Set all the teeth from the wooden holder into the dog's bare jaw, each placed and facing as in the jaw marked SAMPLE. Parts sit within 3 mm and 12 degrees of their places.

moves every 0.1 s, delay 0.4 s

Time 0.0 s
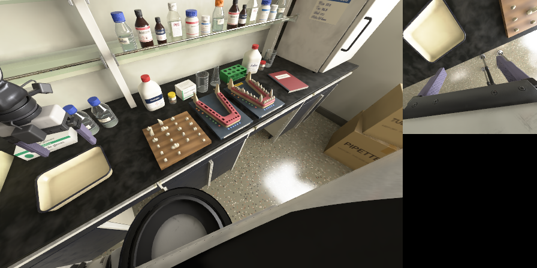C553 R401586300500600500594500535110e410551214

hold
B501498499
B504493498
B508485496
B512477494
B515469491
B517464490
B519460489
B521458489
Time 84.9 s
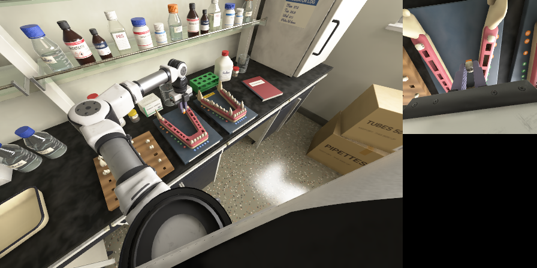C553 R472630393501600499578500562015e430567314

hold
R499501500500500500500
hold
hold
hold
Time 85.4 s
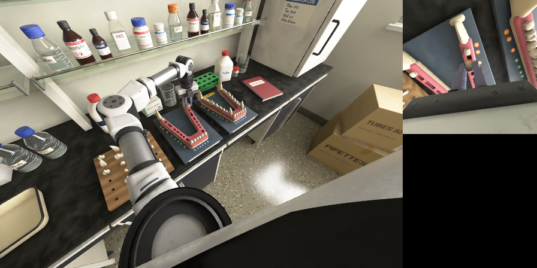C553 R476631400501600500589499547015e437569319

R500505500
R500510500500500501500
R500513499
R500511499
R500509500
R500508500
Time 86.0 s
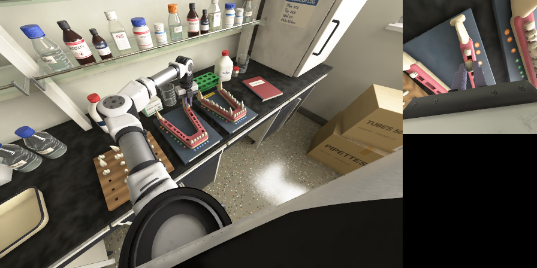C553 R476633400501600500589500546015e437570319

R500508500
R500507500
R500506500
R500504500
hold
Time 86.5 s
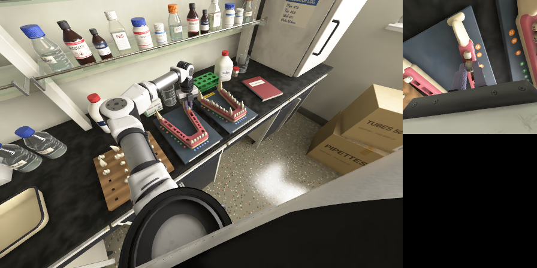C553 R476638400500600500589500546015e437572319

R500501500
hold
hold
R500500500500500500514
hold
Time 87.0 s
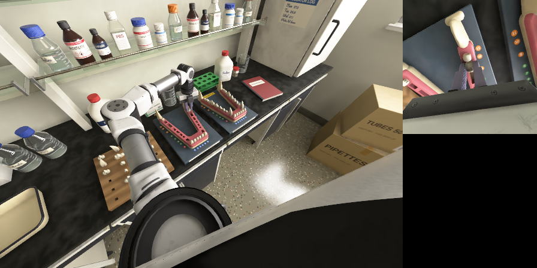C553 R476640400500600500589500546015e437573320

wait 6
R500492500
R499483499
R497472497500497500500
R494469492500493500500
R488473482500485500500
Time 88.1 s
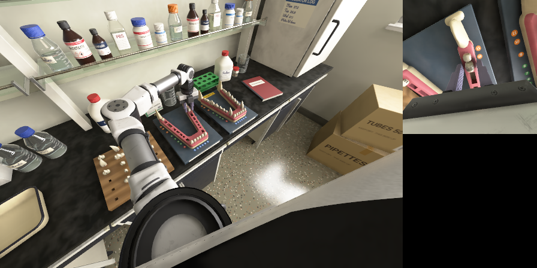C553 R476640400500600500589500546029e437573320

R480483472500478500500
R473492464499471499500
R471497461499468499500
R470500460500466500500
R471501459500466500500
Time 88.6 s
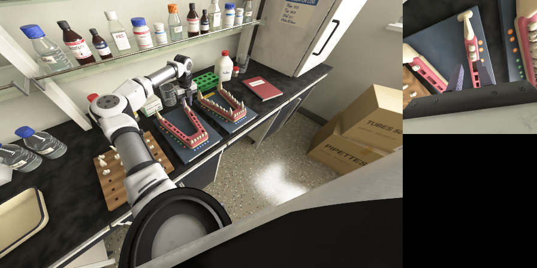C553 R472627395500600500581500558029e430565313

R470500459499466500500
R470500460499467500500
R470500460500467500500
R470500459500466500500
R470501459500466500500
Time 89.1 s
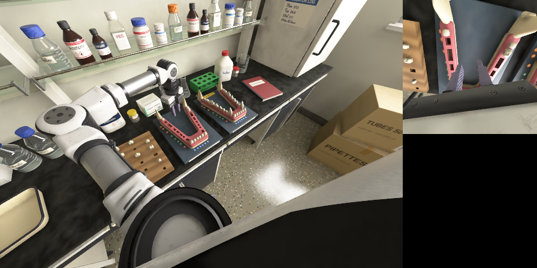C553 R458626375500600500538500593029e415561294

R470505459499467499500
R470514460499467499500
R472521462500468500500
R477527468500474500500
R483527476500481500500
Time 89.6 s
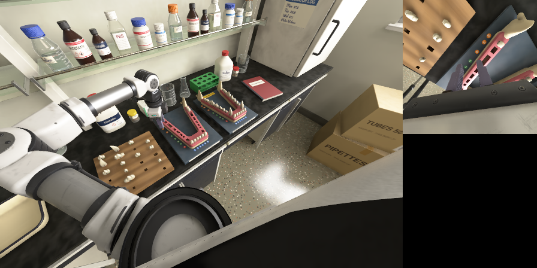C553 R443627355500600500480500598029e405557271

R490523487499489500500
R496517495
R500509500500499500500
hold
hold
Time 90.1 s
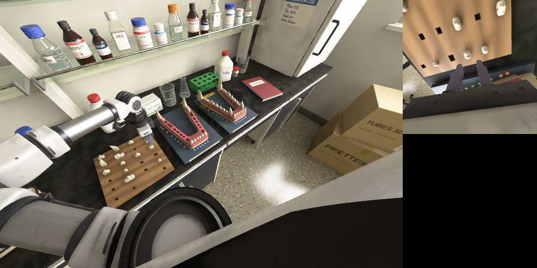C553 R432639338500600500439500579029e402560256

hold
R500505500
R500509500500501500500
R500513500
R500513500
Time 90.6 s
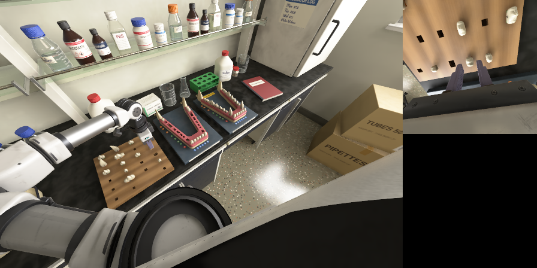C553 R431641338500600500438500578029e401561256

R500511500
R500507500
R500504500
hold
hold
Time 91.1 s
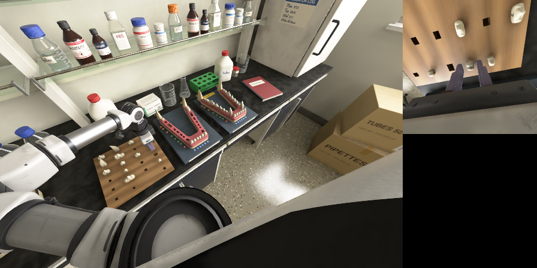C553 R432647338501600500439500579029e401564257

R500500500500500500482
hold
hold
hold
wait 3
R500500500500500500495
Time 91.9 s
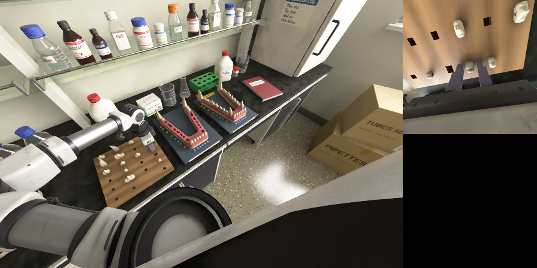C553 R432648338500600500439500579021e401564257

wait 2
R500491500e500498498
R500482501e501494499
R501471503500502500500e502487499
R502466506500506500500e503485502
R505469513500515500500
R508477521500523500500
R510488528500529500500
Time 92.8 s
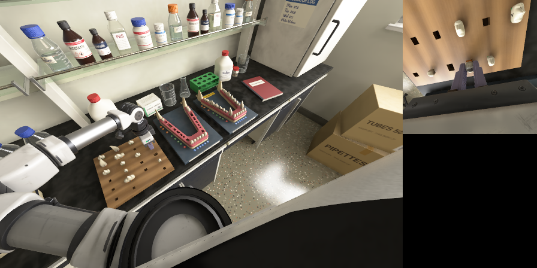C553 R432643339500600500439500579016e401562257

R510496531500532500500
R511500531500534500500
R511500531500534501500
R511500531500533501500
R511501532500533500500
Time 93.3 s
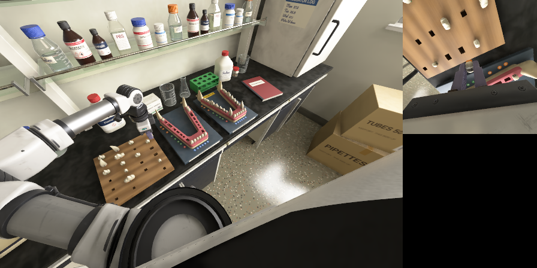C553 R435632348501600500469500595016e403560266

R511501531500534500500
R511500531501534500500
R510499529501531500500
R508500525500527500500
R506500517500519500500
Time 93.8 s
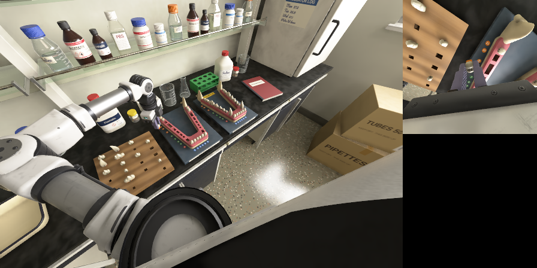C553 R440632363500600499526501596016e408564282

R504500510500511500500
hold
R500500501
hold
hold
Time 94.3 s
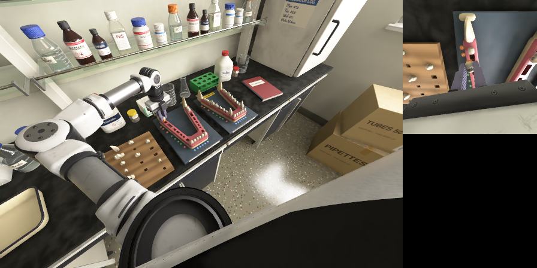C553 R444632375500600499566501575016e413566292

R500505500
R500510500
R500513500
R500511500
R500510499
R500508499
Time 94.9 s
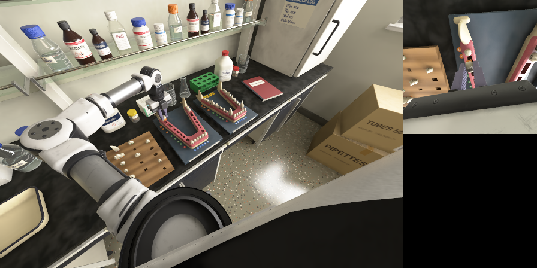C553 R444633376500600499567500574016e413567293

R500508500
R500507500
R500506500
R500504500
hold
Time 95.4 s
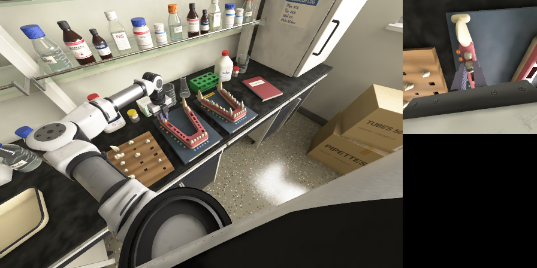C553 R444638376500600499567500574016e413569293

hold
hold
R500500500500500500514
hold
hold
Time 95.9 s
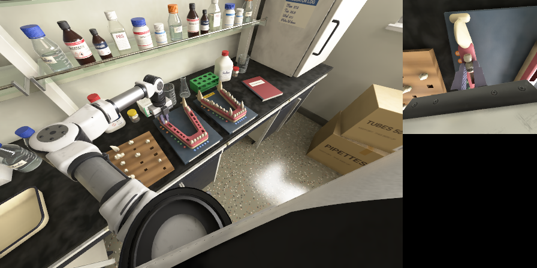C553 R444640376500600499567500574016e413570293

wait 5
R500494500
R500488500
R499485499
R499487496500498500500
R495492486500492500500
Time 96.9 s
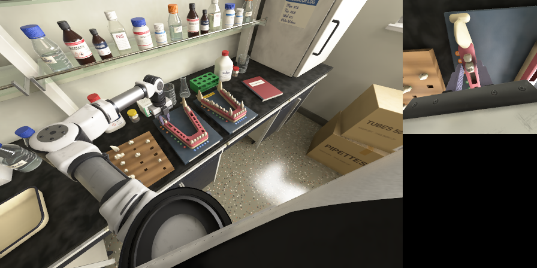C553 R444640376500600499567500574030e413570293

R490497473500486500500
R483500456500478500500
R480500444500471500500
R477500437500467500500
R477500435500466500500
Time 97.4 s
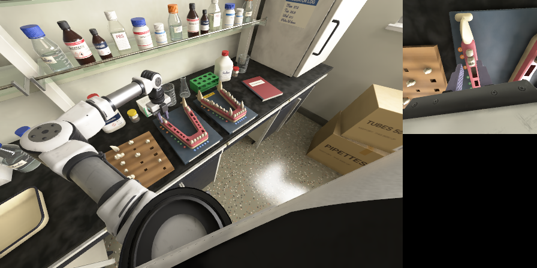C553 R442635370500600499560500580030e410566288

R476500435500466500500
R477500435500467500500
R476500435499467499500
R477500435499466499500
R476501435499466500500
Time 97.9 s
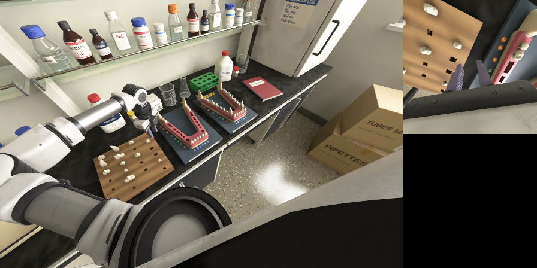C553 R433635344500600500516500599030e401562257

R478502438500468500500e516497432
R482506449500474500500
R487510463500481500500
R492513480499490500500
R497511492499496500500
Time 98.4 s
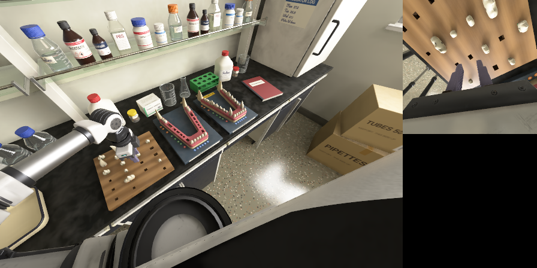C553 R422635311500600500459500591030e405558221

R499506499
hold
hold
hold
R500508500
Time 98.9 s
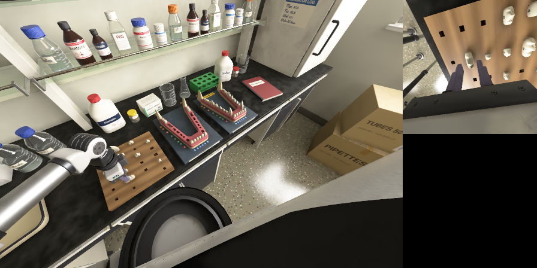C553 R417640298500600500438500579030e408560211

R500516501
R501518501
R501514500
R501510500
R500508500
hold
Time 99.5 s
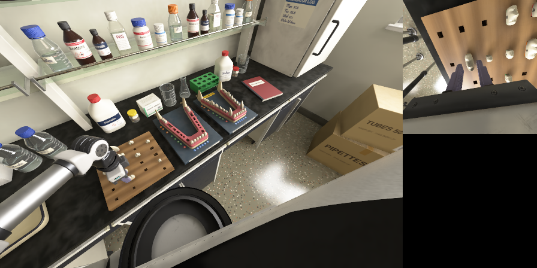C553 R417644298500600500439500579030e407562212

R500502500
hold
R500500500500500500483
hold
hold
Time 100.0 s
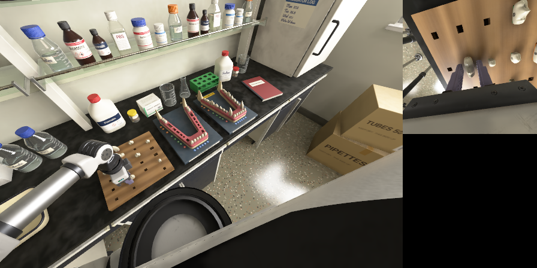C553 R417648298500600500439500579030e407564213

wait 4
R500500500500500500495
hold
hold
R500492500
R500482500
R500470500
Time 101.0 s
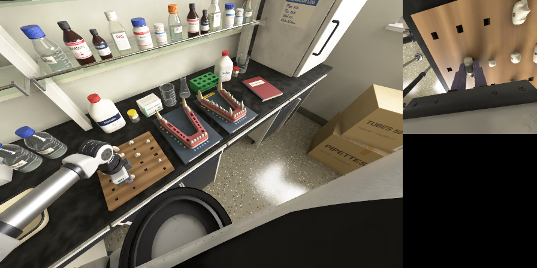C553 R417648298500600500439500579016e407564213

R502464503500502499500
R507465513500508499500
R512471526500514500500
R519483541499523500500
R525493552500529500500
R529500558500532500500
